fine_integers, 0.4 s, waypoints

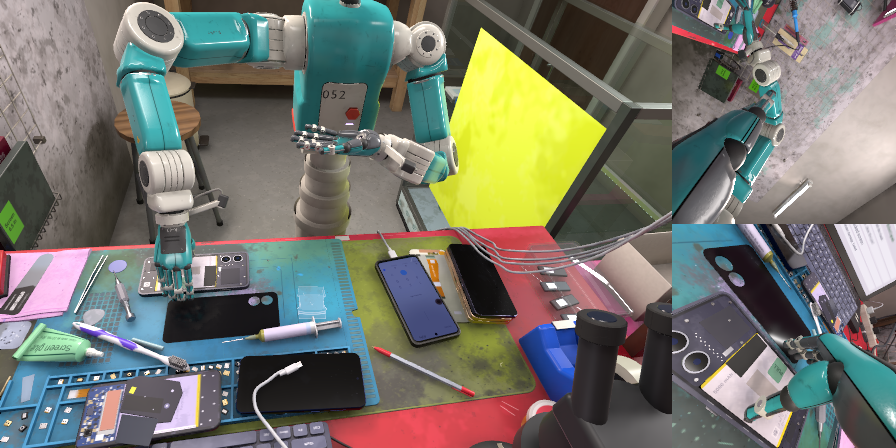R 413 -287 773, -12 3 -99, 99 0 -12, 63, tips 10 -8 81, 14 69 82, 3 70 83, -8 70 80, -19 69 68. L 331 -67 1002, 0 -47 88, 0 88 47, 20, tips 36 -68 50, 18 -96 63, 2 -101 67, -12 -96 64, -26 -79 58. Camera 834 -178 1273, -71 19 -68, 16 98 10
41275,-28659,77289,-21488,-21404,944,6340,982,-765,8132,1394,6943,8211,259,6985,8272,-829,7007,8028,-1859,6864,6761,33057,-6664,100192,4911,-42,-37,2024,3639,-6831,4953,1766,-9580,6284,247,-10111,6704,-1160,-9572,6434,-2631,-7947,5834

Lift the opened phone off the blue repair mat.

41298,-28675,77055,-21494,-21393,950,6340,982,-761,8133,1394,6941,8211,259,6984,8273,-830,7005,8029,-1859,6863,6762,33075,-6675,100185,4911,-43,-37,2026,3605,-6795,4995,1792,-9611,6297,253,-10090,6765,-1167,-9540,6470,-2602,-8112,5601
